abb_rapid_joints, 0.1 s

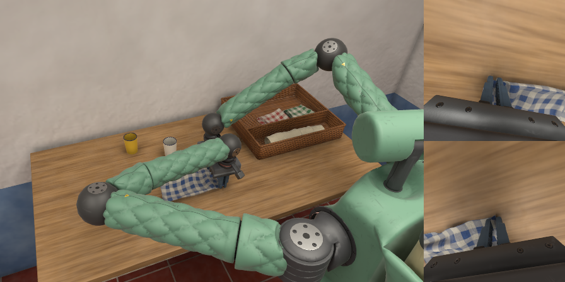R joints 114 8 -125 99 -65 55 85, 699 138 14, -4 5 -100, -16 -99 -4, 10. L joints 90 49 -98 130 81 -86 74, 581 149 13, 6 4 -100, 15 99 5, 8. Torso joints 538. Base. Camera -225 696 1019, 67 -40 -63, -49 -87 4
T_ROB_R: MoveAbsJ [113.7,7.8,-125.0,99.3,-64.9,55.0,85.1], vmax, fine, tool0;
T_ROB_R: g_MoveTo 10.1;
T_ROB_L: MoveAbsJ [90.2,48.8,-98.1,130.5,80.8,-85.7,73.7], vmax, fine, tool0;
T_ROB_L: g_MoveTo 8.0;
Set_torso [537.7];
Set_base [0.0,0.0,0.0];

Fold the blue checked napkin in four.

T_ROB_R: MoveAbsJ [114.0,7.7,-124.5,98.9,-64.0,56.0,84.7], vmax, fine, tool0;
T_ROB_R: g_MoveTo 5.4;
T_ROB_L: MoveAbsJ [90.4,49.6,-97.5,130.7,81.6,-85.5,73.0], vmax, fine, tool0;
T_ROB_L: g_MoveTo 5.1;
Set_base [0.0,0.1,0.0];
